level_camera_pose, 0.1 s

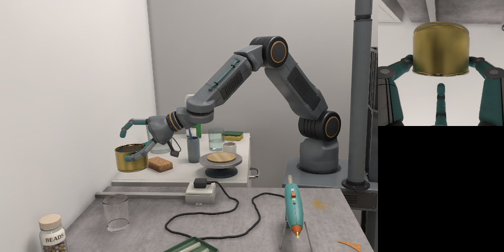R -206 320 1116, -90 42 12, -32 -46 -83, 90, tips 0 -63 146, 51 33 147, -31 18 145. Camera 1269, -2 24 97, 100 6 0
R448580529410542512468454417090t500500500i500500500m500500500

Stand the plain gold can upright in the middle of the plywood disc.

R463579538413543524457455422075t500511500i489486500
